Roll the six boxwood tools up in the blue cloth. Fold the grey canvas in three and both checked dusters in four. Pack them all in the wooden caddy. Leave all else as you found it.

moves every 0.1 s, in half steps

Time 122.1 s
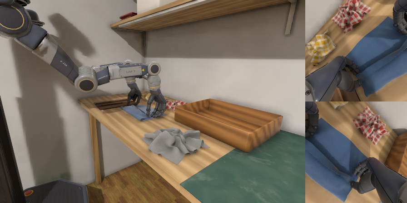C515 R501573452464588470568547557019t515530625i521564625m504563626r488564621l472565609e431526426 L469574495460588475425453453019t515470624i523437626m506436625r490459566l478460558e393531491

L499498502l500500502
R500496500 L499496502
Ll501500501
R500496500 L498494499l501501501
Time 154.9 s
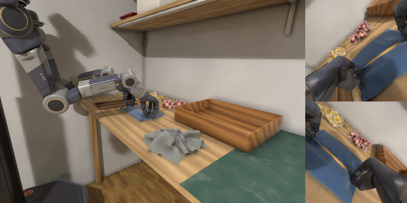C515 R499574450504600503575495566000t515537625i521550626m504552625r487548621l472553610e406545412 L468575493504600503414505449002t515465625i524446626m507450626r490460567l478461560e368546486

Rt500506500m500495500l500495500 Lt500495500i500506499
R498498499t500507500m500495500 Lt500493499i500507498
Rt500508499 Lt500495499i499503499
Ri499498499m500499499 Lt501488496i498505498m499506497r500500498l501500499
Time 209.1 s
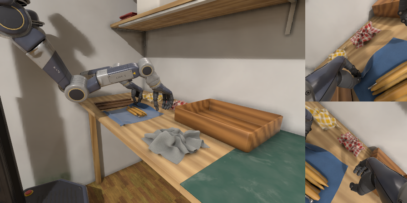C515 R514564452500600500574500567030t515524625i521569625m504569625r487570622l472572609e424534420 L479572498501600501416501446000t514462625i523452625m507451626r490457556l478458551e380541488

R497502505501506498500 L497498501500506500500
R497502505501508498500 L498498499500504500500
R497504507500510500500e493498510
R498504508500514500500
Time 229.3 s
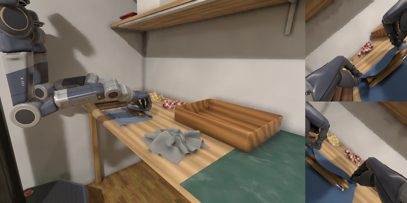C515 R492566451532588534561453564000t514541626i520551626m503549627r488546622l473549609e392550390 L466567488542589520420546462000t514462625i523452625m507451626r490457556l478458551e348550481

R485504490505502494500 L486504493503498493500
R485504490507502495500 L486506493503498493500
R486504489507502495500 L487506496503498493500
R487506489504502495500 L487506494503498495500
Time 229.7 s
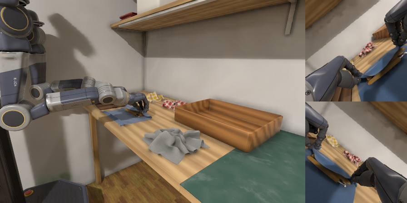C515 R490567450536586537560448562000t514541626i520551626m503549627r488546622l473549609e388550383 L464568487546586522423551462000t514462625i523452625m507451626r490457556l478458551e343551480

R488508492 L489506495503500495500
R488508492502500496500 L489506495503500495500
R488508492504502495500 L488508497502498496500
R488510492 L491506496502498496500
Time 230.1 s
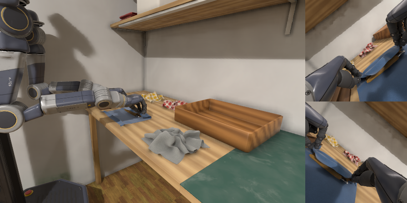C515 R487569448538584539559445559000t514541626i520551626m503549627r488546622l473549609e385550377 L462570486549584524425555462000t514462625i523452625m507451626r490457556l478458551e340550479

R490508493 L491506496
R494506495501500498500 L492506498501498498500
R495506496 L494504499
R496504498501500498500
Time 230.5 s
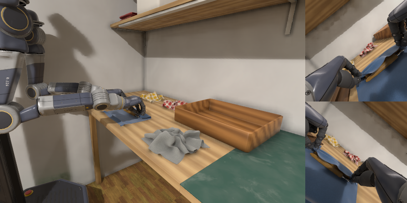C515 R486570447539583540558444559000t514541626i520551626m503549627r488546622l473549609e384549375 L461571485550583525426556462000t514462625i523452625m507451626r490457556l478458551e339550479

R496502498
L497500501
hold
hold
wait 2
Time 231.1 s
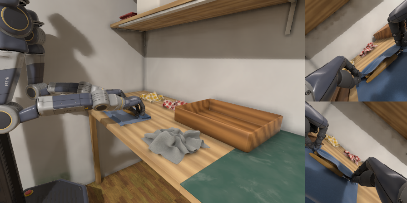C515 R486570447540583540558444559000t514541626i520551626m503549627r488546622l473549609e384549374 L461571485550583525426556462000t514462625i523452625m507451626r490457556l478458551e339550479

hold
Rm501493496r500501500
R497500496t502514495i500494497m501499497r499505500l499505501 L496498498t502487495i500502498m499502497r500501502l500500501
R495500496499502502500t501499498i501506500m501509498r500512500l499512501 L495498497t501500498i501491501m499492499r500502506l501501503
Rt500488499i500512501m501514500r500515501l499515501 L493500497499500502500t501507500i501485501m500485500r500503507l501502505
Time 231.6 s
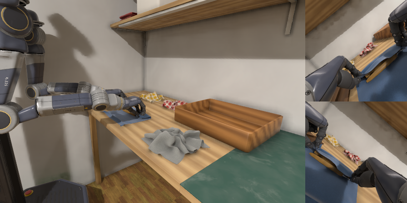C515 R486571446539583539559444559000t515542625i521553626m504552626r487551622l472554610e384549374 L460571485550583525426556462000t514463624i523451625m507449625r490458558l478458552e339550479

R495498497497500501500t500486499i500513499m501513500r501509499l501513499 L493500497t501509500i501483500m499485501r500501507
R493498497m500508500r500508500 L494498495499500502500i500487499m500491501
R493498497499498502500t500495500i500504499 L494498495498500504500t500504500i500494499r500500502l500500502
R491500496498500504500r500505500l500502500 L494498495t500502500m500499500r500500502
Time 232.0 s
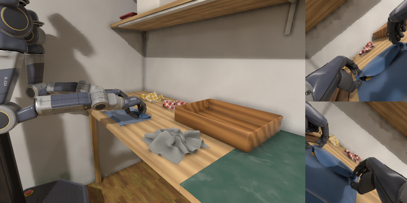C515 R485571445538584538559446560022t515528624i521565625m504565625r488564622l473567609e383549373 L459571484547585524425553461021t515471624i524435625m507435626r490460565l479460557e338550479

R492500494496500503500 L492498494498502504500l500500502
R490498493496500505500 L488498492497502505500
R488498492495498506500 L487498494497500507500l500500501
R486498491493498505500 L486498493497502507500l500501501
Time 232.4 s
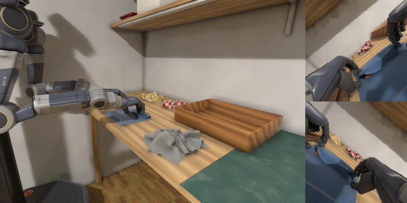C515 R482571444534587535561451562022t515528625i521565625m504565625r488566621l473567609e383549373 L457571482544587522422549461022t515472624i524435625m506434626r490460566l479460559e337550479

R486498489493498505500 L484496492496502509500
R486496489492496507500t500496500i500503500m500504500r500503500l500504500 L484496492495502511500t500504500i500496500m500496500
R489494486488494510500t500495500i500505500m500505500r500505500l500506500 L484492492494506513500t500505500i500495500m500495500
R489488486487490514500m500505500l500505500 L481488493492510516500
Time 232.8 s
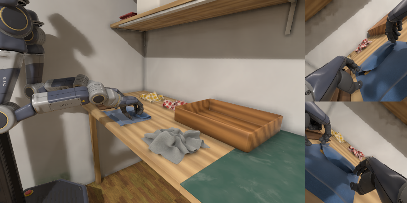C515 R480570441527592530562460568029t515525625i521569625m504569625r488570621l473572609e383549373 L453570480537591517417540462030t515475624i524431625m506431626r490460566l478461559e337550479

R490484484484484514500 L478484494490516520500
R493480483482480514500 L478480494491520522500
R490482484480480513500 L479482492492522521500
R489486486483478512500 L482488491495522520500
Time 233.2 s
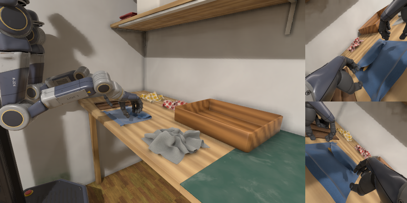C515 R477567437514597520554475580032t515523625i521570625m504571625r488571621l473573609e388550384 L448567479523597507407524473032t515477624i524430625m506429626r490460566l478461559e338550479

R486490487484478510500 L482492491496522518500
R486496489484478510500 L482496487497522516500
R484500488485480508500 L482498487497520516500
R483500489486480506500 L485500486497520514500
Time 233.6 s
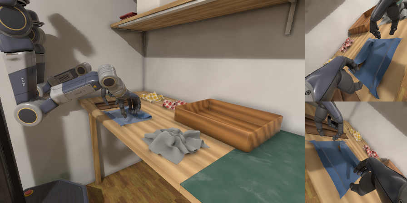C515 R474566434505599510542488590032t515523625i521570625m504571625r488571621l473573609e394550393 L444566476511599501401512488032t515477624i524430625m506429626r490460566l478461559e341550479

R484500492488478505500 L486500484498520513500
R486500493488480505500 L486500484500520513500
R487500494489484504500 L488500488499516511500
R489500495493488501500 L491500491499512506500
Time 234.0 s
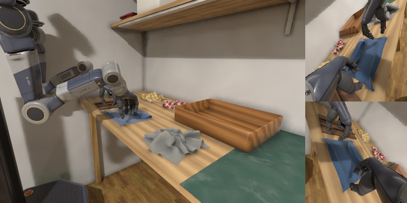C515 R471567432501600503530496595032t515523625i521570625m504571625r488571621l473573609e398549397 L442566473504600500400504501032t515477624i524430625m506429626r490460566l478461559e345551480

R493500497497494501500 L495500496500506504500
hold
L498500499
R500498500
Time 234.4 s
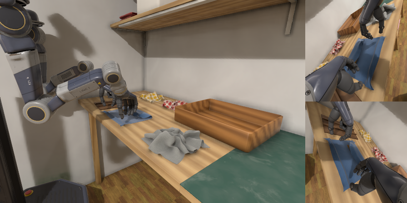C515 R471567432501600502527498596032t515523625i521570625m504571625r488571621l473573609e399549397 L441567472502600500400502503032t515477624i524430625m506429626r490460566l478461559e345551480

hold
hold
hold
hold
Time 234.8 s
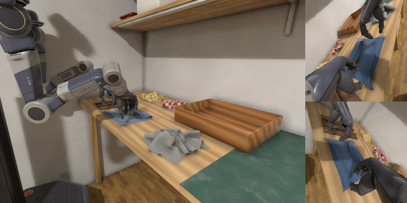C515 R471567432501600502527498596032t515523625i521570625m504571625r488571621l473573609e399549397 L441567472502600500400502503032t515477624i524430625m506429626r490460566l478461559e345551480

hold
hold
hold
hold
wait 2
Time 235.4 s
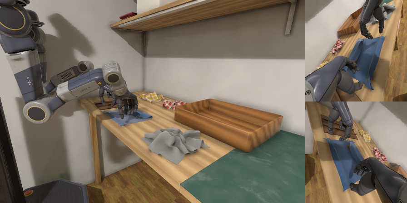C515 R471567432501600502527498596032t515523625i521570625m504571625r488571621l473573609e399549397 L441567472502600500400502503032t515477624i524430625m506429626r490460566l478461559e345551480

hold
hold
hold
hold
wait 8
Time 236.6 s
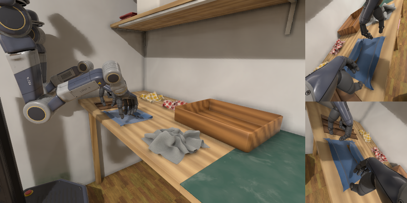C515 R471567432501600502527498596032t515523625i521570625m504571625r488571621l473573609e399549397 L441567472502600500400502503032t515477624i524430625m506429626r490460566l478461559e345551480

hold
hold
hold
hold
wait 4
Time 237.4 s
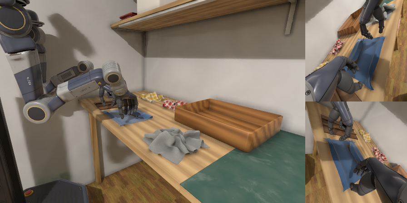C515 R471567432501600502527498596032t515523625i521570625m504571625r488571621l473573609e399549397 L441567472502600500400502503032t515477624i524430625m506429626r490460566l478461559e345551480

hold
hold
hold
hold
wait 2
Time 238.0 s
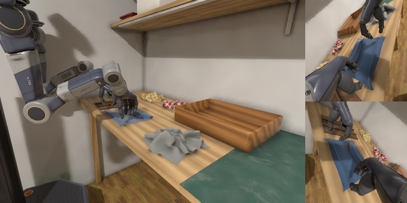C515 R471567432501600502527498596032t515523625i521570625m504571625r488571621l473573609e399549397 L441567472502600500400502503032t515477624i524430625m506429626r490460566l478461559e345551480

hold
hold
R497504496 L493504497t500503500i500497500m500497500
R495510493 L485510495
R494514490 L479512492501500498500
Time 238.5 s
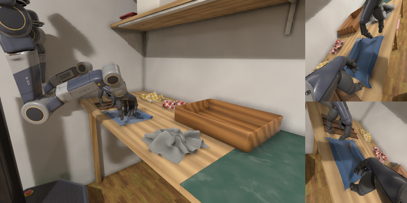C515 R470568431500600502527498596032t515523625i521570625m504571625r488571621l473573609e398550396 L440568472502600500400502503036t515478624i524428625m506427626r490460566l478461559e343551479

R494516490 L478514490
R494516490 L478516490499500497500
R495516491 L481518493
R496514494 L485514495
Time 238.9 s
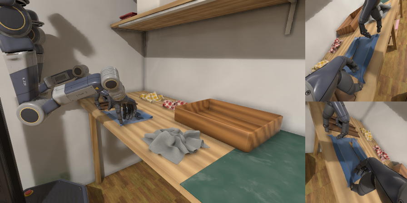C515 R470572429501600502527498596032t515523625i521570625m504571625r488571621l473573609e396550394 L435572470503600500400503503037t515479624i524427625m506426626r490460566l478461559e336550478

R495512496 L489512495
R497508496 L493510497
R498506499 L496508498
R498506499 L500504500
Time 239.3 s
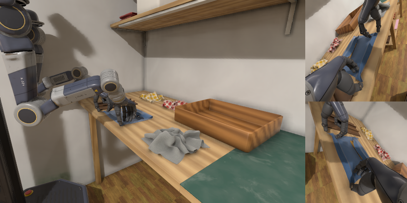C515 R469574428501600502527498596032t515523625i521570625m504571625r488571621l473573609e395550392 L434574469503600500400503503038t515479624i524427625m506426626r490460566l478461559e334550477

R498504499 L500504500
R498504499 L498504499
R498504499 L497504501
L498504499
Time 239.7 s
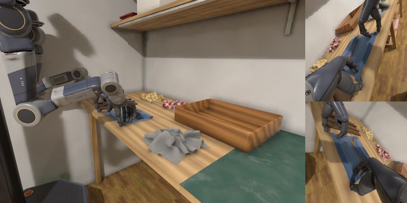C515 R469575428501600502527498596032t515524625i521570625m504571625r488571621l473573609e394550392 L434575469503600500400503503038t515479624i524427625m506426626r490460566l478461559e334550477

R497502501 L498502499
hold
hold
R500502500
Rt501500500
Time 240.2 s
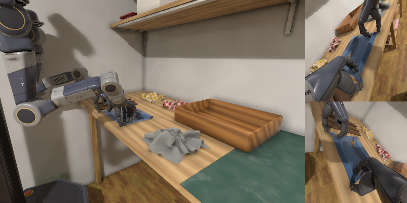C515 R469575428501600502527498596033t514523625i521570625m504571625r488571621l473573609e394550392 L434575469503600500400503503037t515479624i524427625m506426626r490460566l478461559e334550477

Lt500501500
R498502499
hold
Rt501506500i500495500m500495500r500495500l500495500 Lt500495500i500505500m500506500
hold
Rt500506500i500495500m500495500r500495500l500495500 Lm500506500
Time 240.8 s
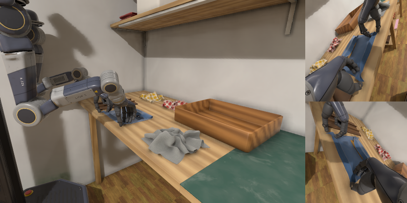C515 R469575428501600502527498596025t515527625i521566625m504566625r488567621l473569609e395550392 L434575469503600500400503503030t515476624i524431625m506432626r490460566l478461559e334550477

Rt500505500i500495500m500495500r500495500l500495500 Lt500496500i500505500m500506500
Rt500505500i500495500m500495500r500495500l500495500 Lt500496500i500505500m500506500
Rt500506500i500494500m500495500r500495500l500495500 Lt500496500i500505500m500506500
Rt500506500i500494500m500495500r500495500l500495500 Lt500495500i500505500m500506500
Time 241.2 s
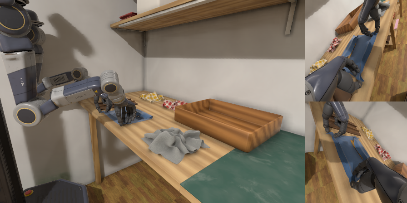C515 R469575428501600502527498596015t515530625i521560626m504561625r488561622l473563609e395550392 L434575469503600500400503503021t515473625i524436625m506438626r490460566l478461559e334550477

Rt500507500i500494500m500495500r500495500l500495500 Lt500495500i500505500m500506500
Rt500507499i500494500m500495500r500495500l500495500 Lt500495500i500505500m500506499
Rt500508499i500494500m500495500r500495500l500495500 Lt500494500i500505500m500506500
Rt500507499i500493499m500495500r500495500l500495500 Lt500494500i500505500m500506500
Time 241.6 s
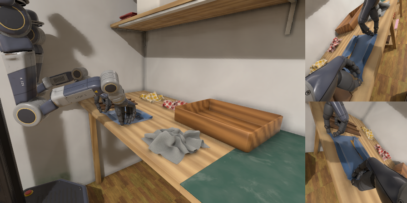C515 R469575428501600502527498596003t515537625i521555626m504555625r488556622l472557609e395550392 L434575469503600500400503503011t515469625i524441626m506445625r490460566l478461559e334550477

Ri500493499m500495500r500495500l500494500 Lt500494500i500506500m500505500
Rt500505500i500494498m500494500r500495500l500494500 Lt500493500i500506500m500506500
Rt500501499m500494499r500495500l500495500 Lt500493499i500507499m500505499
Rt500506498m500498498r500496500 Lt500493499i499507498
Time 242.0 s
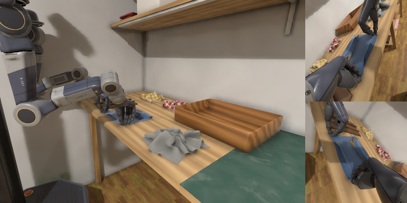C515 R469575429501600502527498596000t515537625i522551626m504550626r488549622l472550610e395550392 L434575469503600500400503503000t515462625i525448626m507452626r490460566l478461559e334550477

Rt501514495i499492497m501496497 Lt500492499i499506498
Rt502521493i498489496m501495497
Rt502521493 Lt500493500
Li499499500
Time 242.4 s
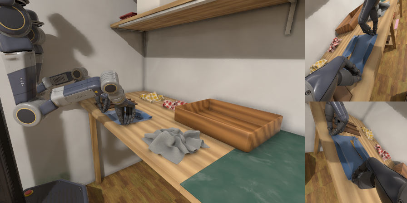C515 R469575428501600502527498596000t515541624i521552626m504550625r488547622l472549609e394550392 L434575469503600500400503503000t515459626i524451625m507451626r490460566l478461559e334550477

Rt502518493i499487495 Lt501490496i498503499m499506498r500500499l500500499
Lt502482493i497508497m498509495r500500497l501500497
Lt502479491i497510496m498511494
Lr500500497l501499497
